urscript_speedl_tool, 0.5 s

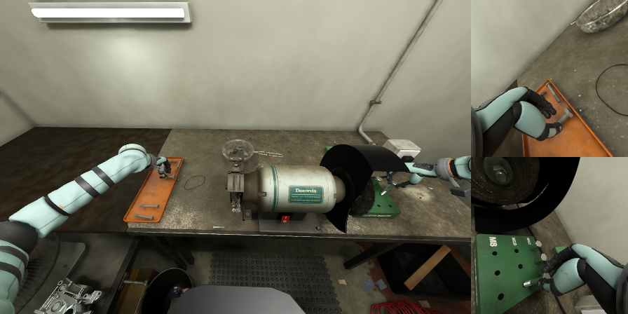R 553 440 337, 2 100 3, -49 -2 87, 9, tips 13 28 104, 18 49 105, 4 52 105. L -299 519 449, 6 100 -4, -2 -4 -100, 17, tips 13 -26 104, 18 -53 105, 4 -57 105. Base. Head 2 40. Camera 551, 0 68 73, 100 0 0

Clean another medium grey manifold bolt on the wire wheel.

speedl(in_tool([0.001, 0.000, 0.011, 0.00, 0.00, 0.00]), a=5) # right
rq_move(255) # right
set_thumb([0.000, 0.000, 0.000]) # right
set_index([0.000, 0.000, 0.000]) # right
set_middle([0.000, 0.000, 0.000]) # right
speedl(in_tool([-0.001, 0.000, 0.032, 0.00, 0.00, 0.00]), a=5) # left
rq_move(195) # left
set_thumb([0.000, 0.005, 0.000]) # left
set_index([0.000, -0.002, 0.000]) # left
set_middle([0.000, 0.000, 0.000]) # left
set_base([0.000, 0.000, 0.000])
set_head([0.00, 0.00])
